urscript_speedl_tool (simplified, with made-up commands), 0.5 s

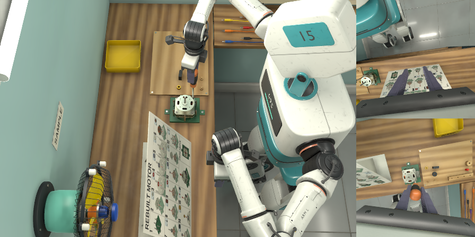R 48 1355 887, 0 100 0, 34 0 94, 31. L 121 1294 473, 0 100 0, -2 0 -100, 51. Base. Camera 1578, 0 89 46, 100 1 0

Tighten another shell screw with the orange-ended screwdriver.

right: speedl(in_tool([-0.005, 0.008, 0.000, -0.01, 0.01, 2.12]), a=5)
right: rq_move(211)
left: speedl(in_tool([0.000, 0.000, 0.000, 0.00, 0.00, 0.00]), a=5)
left: rq_move(154)
set_base([0.000, 0.000, 0.000])
